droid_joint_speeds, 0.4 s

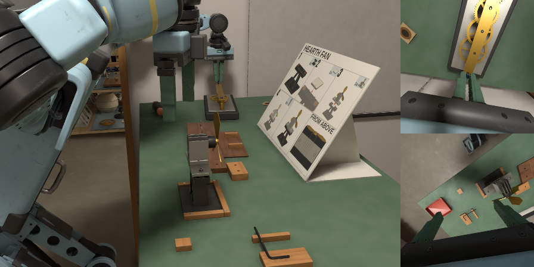R joints 5 109 62 123 -56 106 -108, 345 -342 255, 0 0 -100, 34 94 0, 110. L joints 146 60 -119 67 104 -88 92, 565 534 101, 0 0 -100, -100 4 0, 8. Torso joints 336. Base. Camera 295 -996 440, 12 93 -34, 99 -13 -2

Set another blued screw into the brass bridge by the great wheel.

[0.00, 0.00, 0.00, 0.00, 0.00, 0.00, 0.00, 0.00, -0.02, 0.00, 0.00, 0.01, -0.01, 0.02, 0.01, 1.00, 0.000, 0.000, 0.000, 0.000]
